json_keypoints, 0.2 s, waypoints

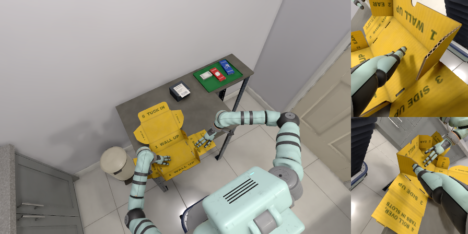R 437 -193 880, -3 -12 -99, 10 99 -12, 25, tips 46 87 62, 23 121 81, 4 128 85. L 481 150 822, 0 33 -94, -3 94 33, 25, tips 47 -87 62, 23 -120 81, 4 -129 85. Base. Camera 132 133 1852, 49 -20 -85, -48 -88 -7
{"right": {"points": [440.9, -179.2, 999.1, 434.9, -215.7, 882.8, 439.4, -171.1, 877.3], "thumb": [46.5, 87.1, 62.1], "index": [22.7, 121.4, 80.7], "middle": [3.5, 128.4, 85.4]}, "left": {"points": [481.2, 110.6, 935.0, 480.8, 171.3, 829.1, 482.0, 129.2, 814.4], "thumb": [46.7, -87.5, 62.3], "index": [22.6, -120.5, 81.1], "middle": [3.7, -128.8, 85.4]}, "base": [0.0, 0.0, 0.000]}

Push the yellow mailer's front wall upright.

{"right": {"points": [461.1, -159.7, 1001.6, 432.5, -169.6, 883.3, 446.9, -126.9, 884.8], "thumb": [46.6, 87.1, 62.2], "index": [22.8, 121.3, 80.7], "middle": [3.5, 128.4, 85.3]}, "left": {"points": [481.9, 108.1, 925.6, 480.5, 167.1, 820.2, 481.1, 139.8, 809.0], "thumb": [46.8, -87.7, 62.4], "index": [22.6, -120.7, 80.6], "middle": [4.5, -115.1, 98.1]}, "base": [0.0, -0.1, 0.000]}
